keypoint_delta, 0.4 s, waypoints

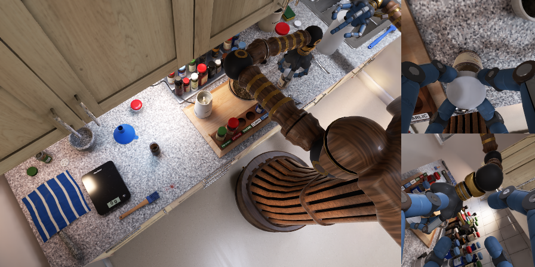R 691 982 893, -81 0 -59, -56 -27 78, 79, tips 0 -49 179, 50 0 179, 0 49 179, -50 0 179. L 510 1200 775, 0 100 -1, 39 1 92, 48, tips 0 32 177, 35 0 179, 2 -36 177, -31 -1 177. Base. Camera 1333, 3 94 34, 100 -3 0

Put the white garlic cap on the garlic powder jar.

R500499499503502496498499503t500500500i500500500m500500500r500500500 L500484500495501486505501513t499472484i459500476m499541476r543501470 B500500500
